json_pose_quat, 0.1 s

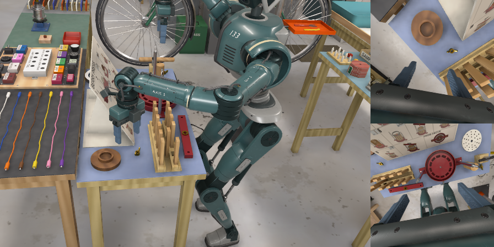R 381 -50 344, 0 0 -100, -5 -100 0, 110. L 538 323 146, 0 0 -100, -79 -62 0, 70. Base. Camera 598 1235 872, -22 -78 -59, -98 20 9
{"right": {"position": [0.381, -0.050, 0.344], "rotation": [0.002, -1.000, 0.024, -0.001], "gripper": 0.110}, "left": {"position": [0.538, 0.323, 0.146], "rotation": [0.001, -0.899, 0.438, 0.001], "gripper": 0.070}, "base": [0.000, 0.000, 0.000]}

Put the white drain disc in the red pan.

{"right": {"position": [0.394, -0.091, 0.309], "rotation": [0.000, -0.999, 0.037, 0.002]}, "left": {"position": [0.570, 0.306, 0.108], "rotation": [0.001, -0.885, 0.466, 0.001]}}
